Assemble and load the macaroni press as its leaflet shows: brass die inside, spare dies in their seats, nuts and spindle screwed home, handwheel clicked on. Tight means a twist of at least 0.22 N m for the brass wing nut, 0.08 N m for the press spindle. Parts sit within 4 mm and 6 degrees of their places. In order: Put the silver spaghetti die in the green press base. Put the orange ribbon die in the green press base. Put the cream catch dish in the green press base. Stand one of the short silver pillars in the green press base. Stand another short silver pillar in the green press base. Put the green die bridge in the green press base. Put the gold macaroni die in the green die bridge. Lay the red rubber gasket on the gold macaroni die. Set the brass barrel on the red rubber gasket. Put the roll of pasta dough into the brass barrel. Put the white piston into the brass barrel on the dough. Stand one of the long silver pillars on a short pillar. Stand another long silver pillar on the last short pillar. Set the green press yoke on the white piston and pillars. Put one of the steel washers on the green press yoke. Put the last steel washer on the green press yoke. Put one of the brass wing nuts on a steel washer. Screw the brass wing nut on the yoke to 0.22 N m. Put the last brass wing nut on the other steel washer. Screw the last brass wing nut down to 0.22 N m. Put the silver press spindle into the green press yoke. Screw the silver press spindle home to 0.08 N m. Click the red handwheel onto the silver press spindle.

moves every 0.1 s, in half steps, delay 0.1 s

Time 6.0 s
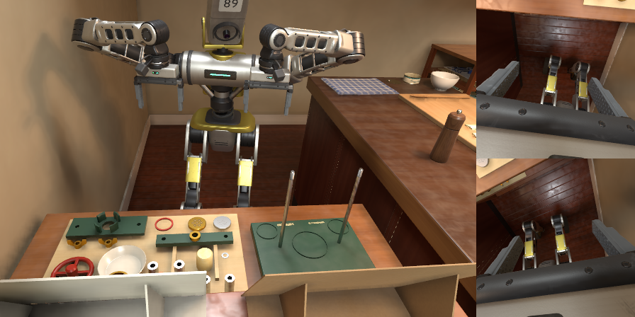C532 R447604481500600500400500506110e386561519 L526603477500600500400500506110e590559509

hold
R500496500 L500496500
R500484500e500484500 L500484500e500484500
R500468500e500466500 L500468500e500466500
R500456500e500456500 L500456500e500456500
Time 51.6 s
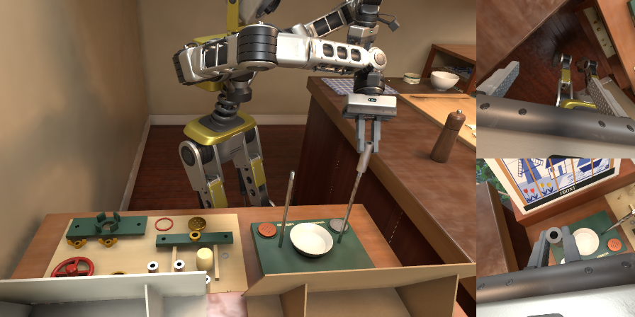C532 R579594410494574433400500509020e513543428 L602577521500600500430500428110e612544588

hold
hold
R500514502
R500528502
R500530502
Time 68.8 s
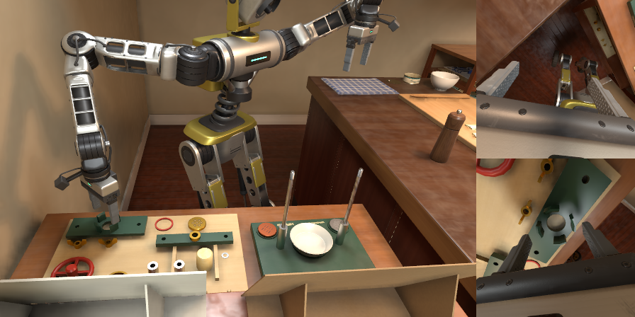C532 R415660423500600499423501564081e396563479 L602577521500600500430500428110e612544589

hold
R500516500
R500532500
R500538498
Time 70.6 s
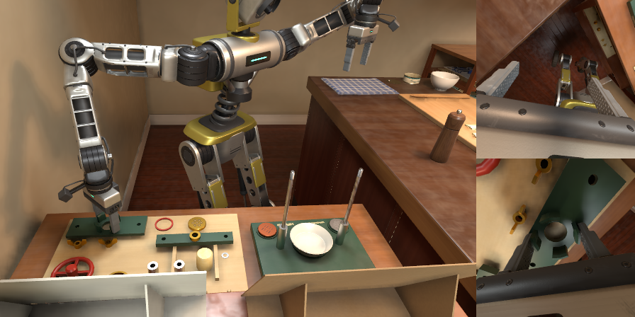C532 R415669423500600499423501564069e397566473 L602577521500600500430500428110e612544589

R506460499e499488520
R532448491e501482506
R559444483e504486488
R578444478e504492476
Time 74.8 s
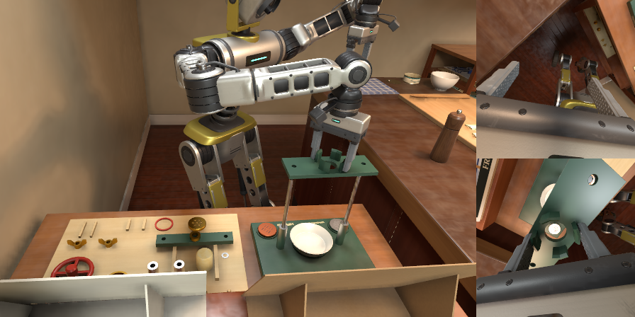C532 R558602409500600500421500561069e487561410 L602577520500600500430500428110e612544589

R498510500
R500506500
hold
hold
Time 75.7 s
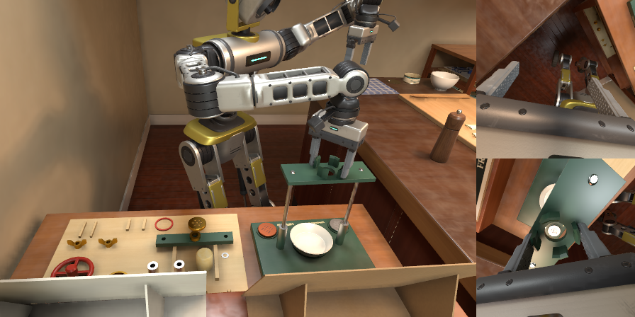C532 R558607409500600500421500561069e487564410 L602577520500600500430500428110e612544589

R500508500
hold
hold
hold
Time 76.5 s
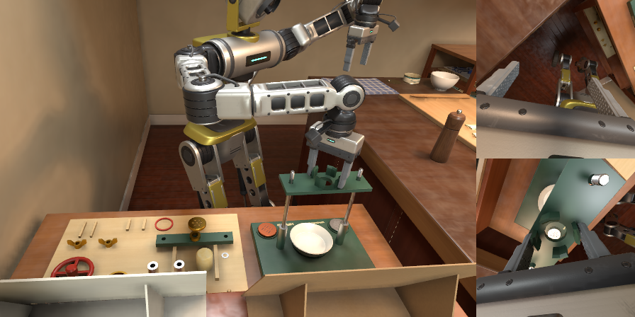C532 R558615409500600500421501561069e486567409 L602577520500600500430500428110e612544589

R500572500
R500574500
R500574500
R500572500
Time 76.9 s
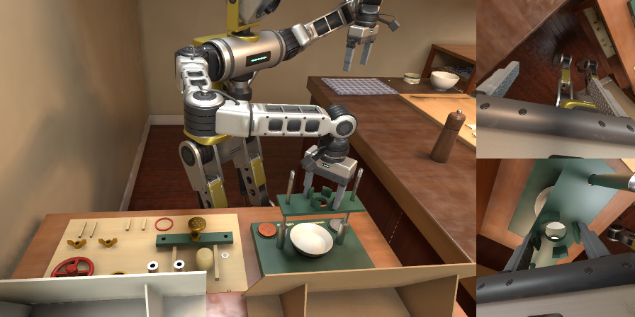C532 R558632409500600500421500561069e486574409 L602577520500600500430500428110e612544589

R500562500
R498550502
R498532502
R500518500
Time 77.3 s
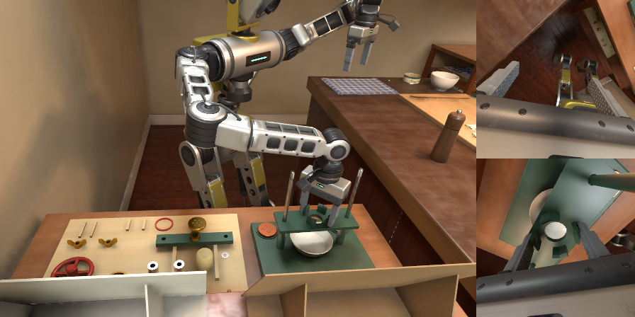C532 R558645409500600500421500561069e486580410 L602577520500600500430500428110e612544589

hold
R500500500
hold
hold
R500498500500500500510
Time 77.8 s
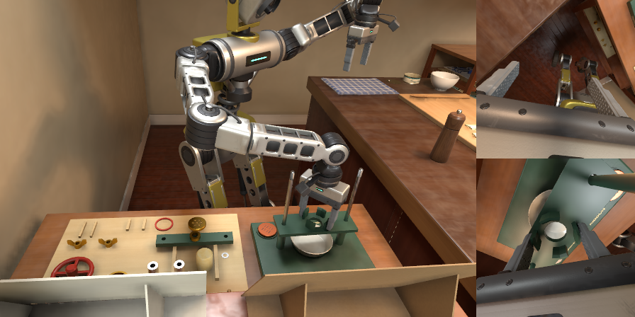C532 R558647409500600500421500561069e486581410 L602577520500600500430500428110e612544589

R500498500500500500509
hold
R500502500
hold
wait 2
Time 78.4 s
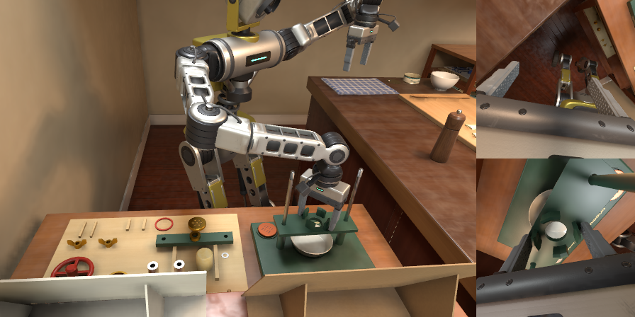C532 R558647409500600500421500561078e486581410 L602577521500600500430500429110e612544589

R500482500
R497462504
R489452517500496500500
R478452535500490500500
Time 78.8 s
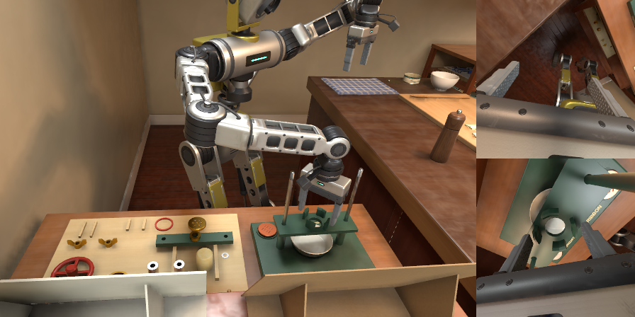C532 R557642409500600500421501561078e486580410 L602577521500600500430500428110e612544589

R463462557500482500500e465478492
R446476571500476500497e460484494
R432488570500474502500e450492494
R421502563502476502493e438496494
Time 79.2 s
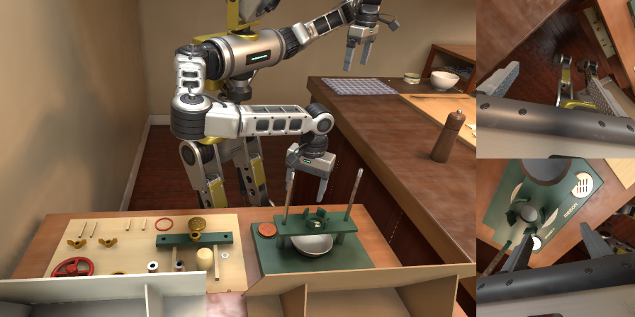C532 R546634424501600499411501546075e476575408 L602577521500600500430500428110e612543589

R413520539502476500500
R408534516502478500496
R408544504502478502500
R409550498502478502500
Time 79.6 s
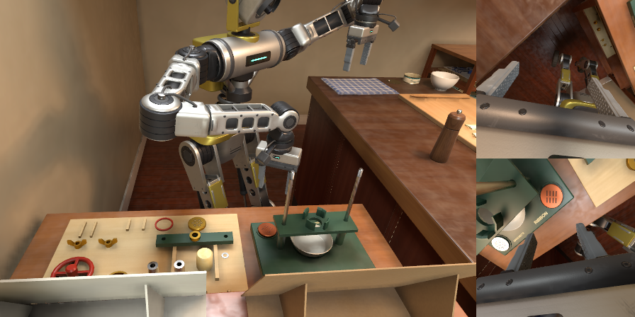C532 R529639430501600499405501533064e463576408 L602577521500600500430500429110e612544589

R412552494502478500500
R412552494500480500500
R412552496500482502500
R413552499500482502500
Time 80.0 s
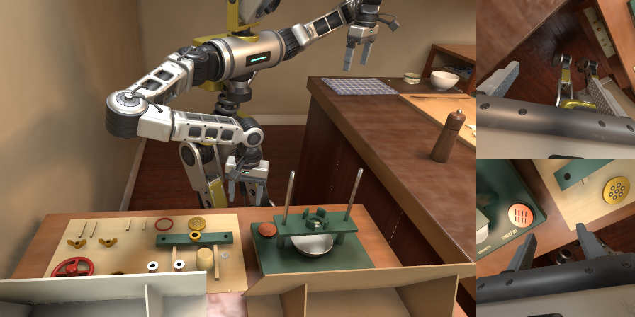C532 R510651429501600500401501517064e443578413 L602577520500600500430500429110e612544589

R413550501500480500500
R412548505500478500500
R414546505500478500500
R420544506500480500500
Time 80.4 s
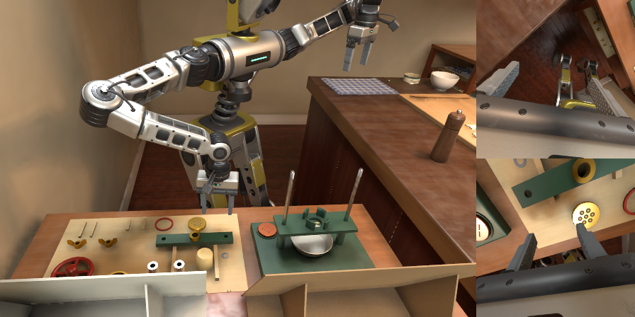C532 R490662429500600500400500501064e427576422 L602577521500600500430500428110e612544589

R436534506500484500500
R455524503500490502500
R478512501
R494504501500498500500
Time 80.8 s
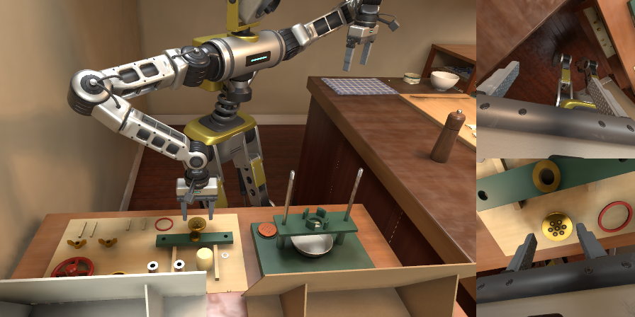C532 R478668430500600500400500491064e419573429 L602577521500600500430500428110e612544589

hold
hold
R500510500
R502522498
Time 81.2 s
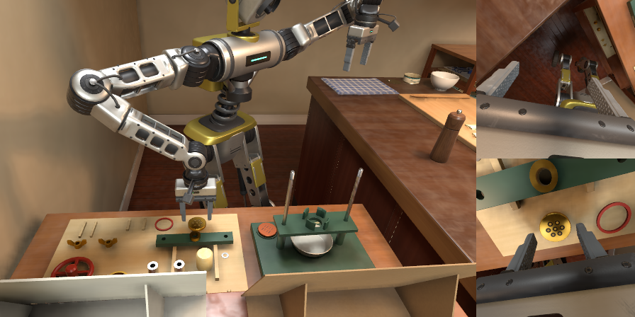C532 R478669430500600500401500490064e418573429 L602577521500600500430500428110e612544589

R500524498
R500520500
R500514500
R500508500
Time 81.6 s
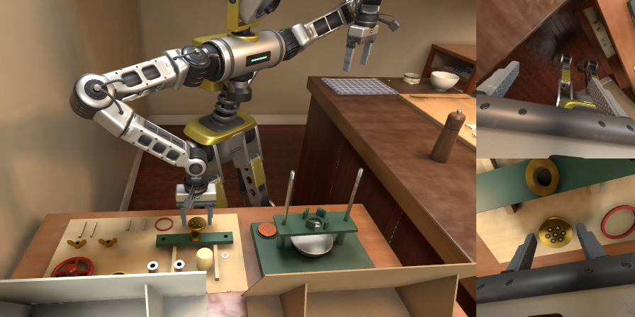C532 R478674430500600500401500490064e420574427 L602577521500600500430500429110e612544589

hold
hold
R502500500500500500483
hold
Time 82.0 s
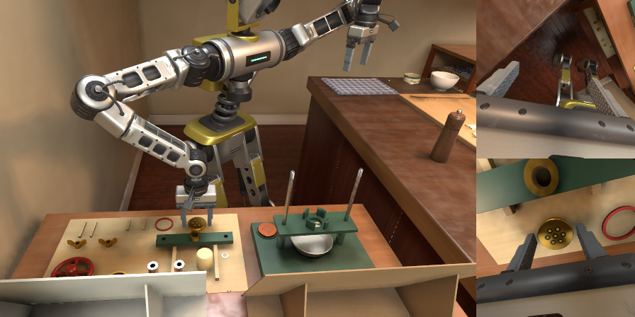C532 R478674430500600500400500490064e421575426 L602577521500600500430500429110e612544589

hold
hold
hold
R500500500500500500493
R500500500500500500504
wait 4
R500480500
R508460503
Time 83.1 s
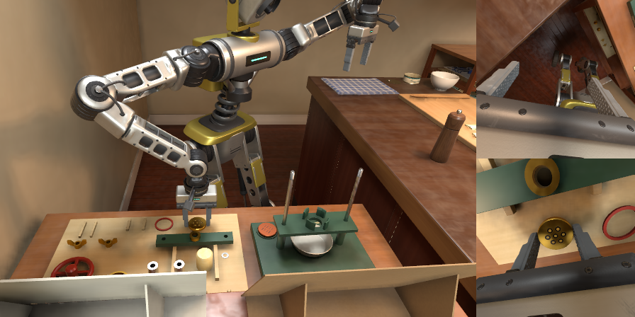C532 R478674430500600500400500490053e421575426 L602577521500600500430500428110e612544589

R537448512
R566444520
R581444525
R585442527500498500500
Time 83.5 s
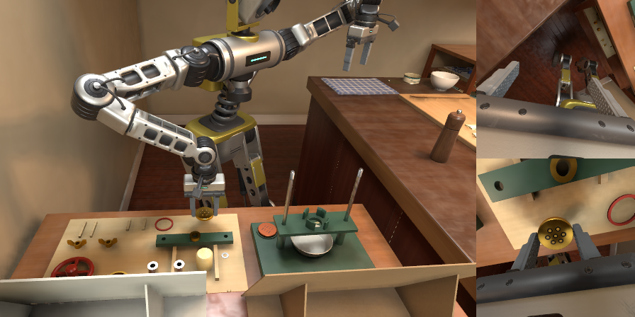C532 R486664433500600500400500490053e422575425 L602577521500600500430500428110e612544589

R587442528e580514452
R586442530e589504451
R584440531
R584440531
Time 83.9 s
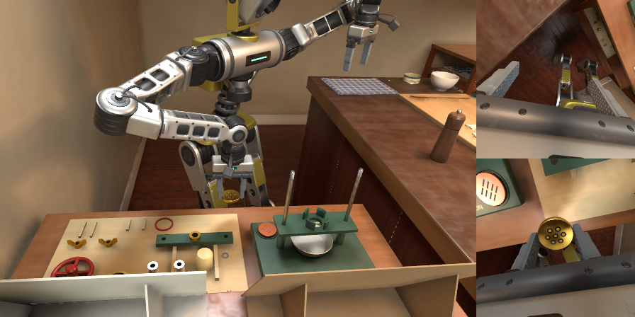C532 R504651439500600500401500489053e439578415 L602577520500600500430500429110e612544589

R584442533
R586444536500498500500
R586448536
R586452532
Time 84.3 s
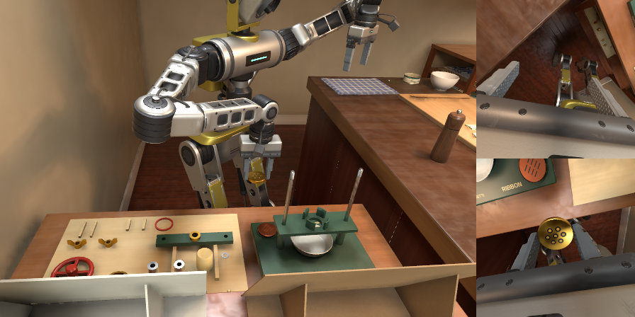C532 R523638446500600500401499489053e462577408 L602577520500600500430500428110e612544589

R588462510
R586476481500498498500e564484506
R571494446e534492505
R555508418e508498501
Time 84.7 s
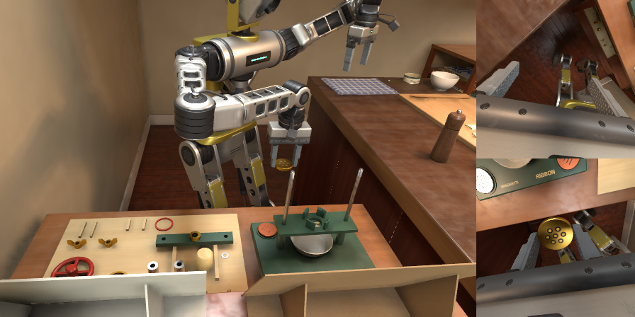C532 R542630448499600500401499488053e482574408 L602577521500600500430500428110e612544589

R543516404
R538520399
R532522400
R527522403
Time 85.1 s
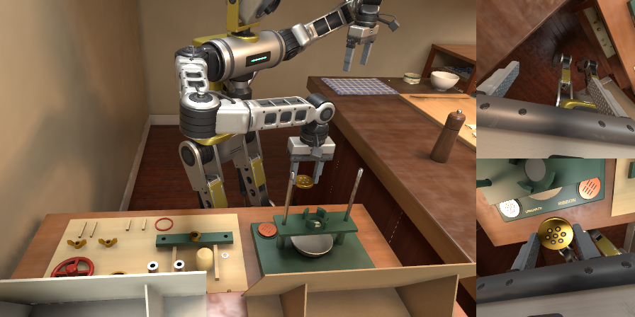C532 R553633428500600500401500488053e483575409 L602577520500600500430500429110e612544589

R521520416
R514516435
R508518463
R502520486500498500500
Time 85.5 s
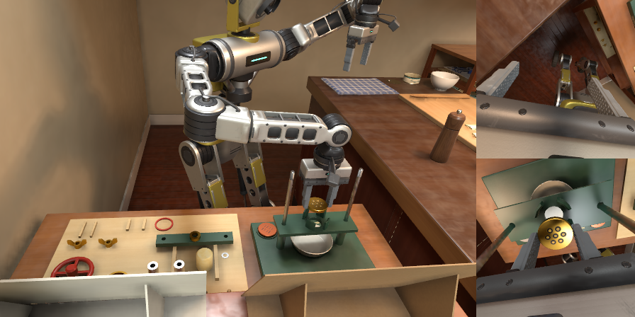C532 R558637411500600500401500488053e486577409 L602577520500600500430500429110e612544589

hold
R498502498
hold
hold
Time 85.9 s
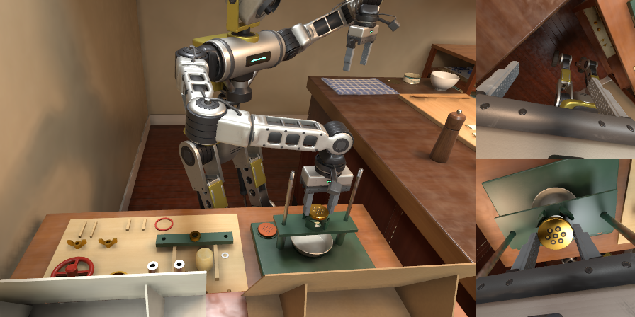C532 R558640409500600500401500487053e486578409 L602577520500600500430500429110e612544589

R500504500
R500508502
R500512502
R500512500
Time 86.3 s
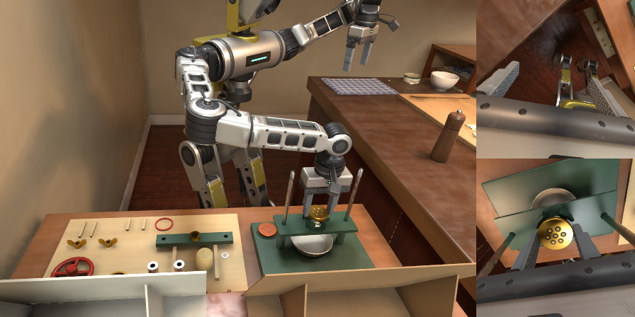C532 R558641409500600500401500487053e486578410 L602577520500600500430500428110e612544589

hold
hold
hold
R500512500
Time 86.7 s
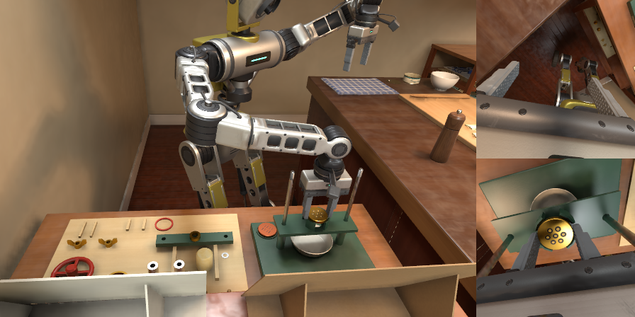C532 R558642409500600500401500487053e486579410 L602577520500600500430500428110e612544589

R500524500
R500524502
R500516500
R500508500
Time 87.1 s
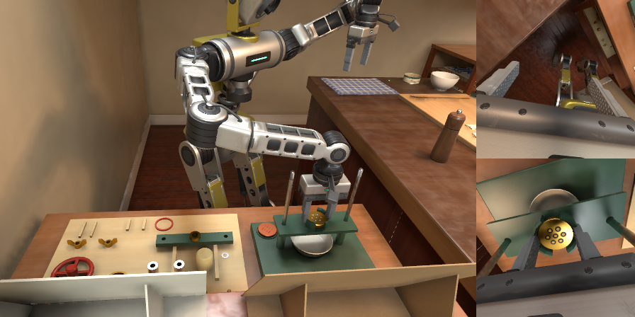C532 R558646409500600500401500487053e487581410 L602577520500600500430500428110e612544589

hold
hold
R500500500500500500510
R500500500500500500509
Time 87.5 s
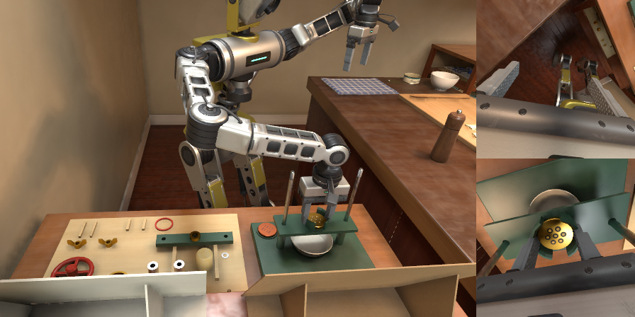C532 R558647409500600500401500487053e487581410 L602577521500600500430500428110e612544589

hold
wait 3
R500478500
R499458504500502500500
R497452518500510500500
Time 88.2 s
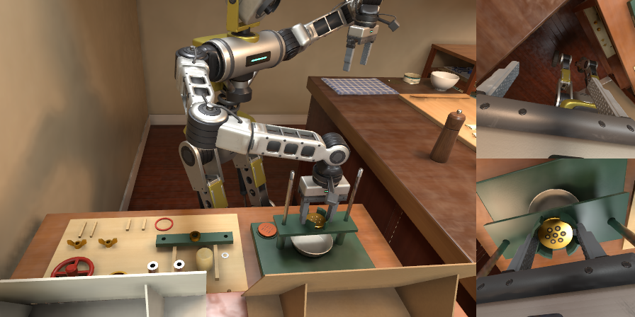C532 R558644409500600500401500487062e486579410 L602577520500600500430500428110e612544589

R495456534500520500500
R489468547500528500500
R483482554500534500500
R480490552500538500500
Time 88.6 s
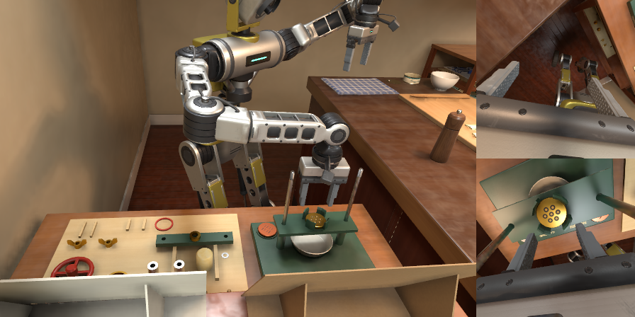C532 R556636417500600500400500504062e484577409 L602577521500600500430500428110e612544589

R477492545502538500484
R465494543502536500500
R449500541500534502482e462494494
R431506528500536502500
